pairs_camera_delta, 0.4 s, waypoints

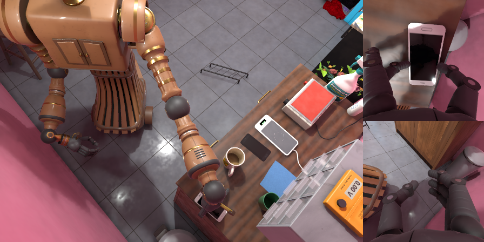R -464 143 1350, 80 30 52, 12 77 -62, 21, tips 0 -20 145, 23 18 147, 0 18 147, -23 18 147. L 121 346 1042, 5 46 88, -64 69 -33, 54, tips 0 37 134, 23 -92 138, 0 -35 136, -23 -93 137. Camera 1873, 6 -39 -92

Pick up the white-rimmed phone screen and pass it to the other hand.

R: position x=+0 y=+0 z=+0 rotation rx=-0.5 ry=-0.6 rz=-0.3 grip=+1 thumb thumb_x=+0 thumb_y=-1 thumb_z=+0 index index_x=+0 index_y=+0 index_z=+0 middle middle_x=+0 middle_y=+0 middle_z=+0 ring ring_x=+0 ring_y=+0 ring_z=+0 | L: position x=-19 y=-20 z=+8 rotation rx=+4.8 ry=-5.0 rz=+2.5 grip=-15 thumb thumb_x=+0 thumb_y=-2 thumb_z=-1 index index_x=+0 index_y=+4 index_z=+2 middle middle_x=+0 middle_y=+3 middle_z=-1 ring ring_x=+0 ring_y=+5 ring_z=+3
